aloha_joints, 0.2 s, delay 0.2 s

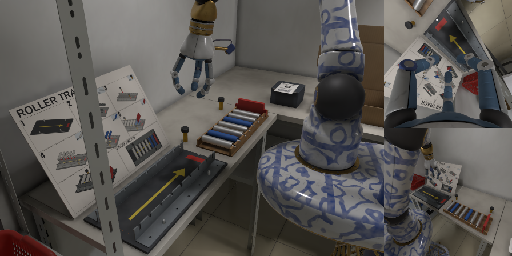R joints -95 -32 -73 118 -34 66 -60, 424 9 259, 15 6 -99, -8 100 5, 40, tips 0 -28 147, 24 14 147, -24 14 146. Torso joints 510. Base. Camera 186 778 562, 26 -85 -46, -96 -29 -2
[-1.657, -0.562, -1.279, 2.053, -0.592, 1.156, -1.045, 0.28, 0.000, -0.028, 0.147, 0.024, 0.014, 0.147, -0.024, 0.014, 0.146, 0.510, 0.000, 0.000, 0.000]

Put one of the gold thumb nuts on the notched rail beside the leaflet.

[-1.220, -0.290, -1.062, 2.016, -0.352, 1.086, -0.805, 0.28, 0.000, -0.028, 0.147, 0.024, 0.014, 0.147, -0.023, 0.014, 0.146, 0.510, 0.000, 0.000, 0.000]
